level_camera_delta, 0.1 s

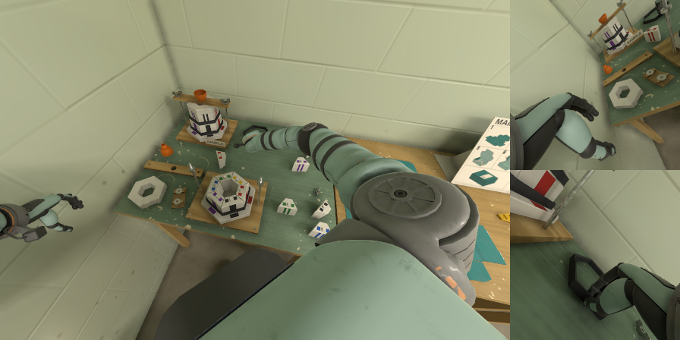R 22 627 655, 5 95 31, 15 -31 94, 0, tips 13 33 104, 17 46 105, 3 46 105. L -466 452 171, 0 100 0, 22 0 -98, 50, tips 13 -8 105, 17 -71 106, 4 -71 105. Base. Head -33 50. Camera 644, 3 80 60, 100 -4 0

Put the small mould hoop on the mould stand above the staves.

R500479500500500500499t501513495i500491497m500496498 L500500500500500500501t500501500i500500500m500500500 B500500500
